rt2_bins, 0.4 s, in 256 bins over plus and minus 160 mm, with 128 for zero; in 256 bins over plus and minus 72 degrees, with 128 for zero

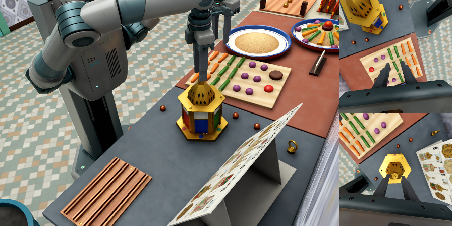R 593 68 242, 0 0 -100, 82 -58 0, 42. L 501 325 226, 0 0 -100, -100 6 0, 40. Base. Camera 1076 -572 794, -53 52 -67, 75 66 -8

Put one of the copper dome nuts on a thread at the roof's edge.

0 131 64 141 128 128 128 170 144 115 116 128 128 158 175 128 128 128
